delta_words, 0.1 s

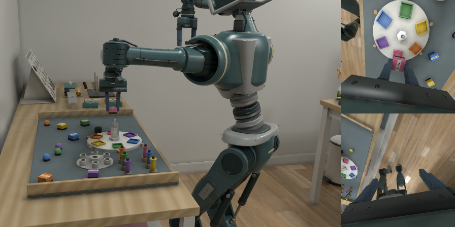R 83 168 1881, 0 100 0, 58 0 82, 110. L -224 417 1541, 0 100 -1, -97 -1 -23, 31. Base. Camera 557, 1 27 96, 100 -4 0

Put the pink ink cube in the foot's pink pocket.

R right 0 L left 5 down 43 away 10 tipaway 1 ccw 2 close 8 B500500500
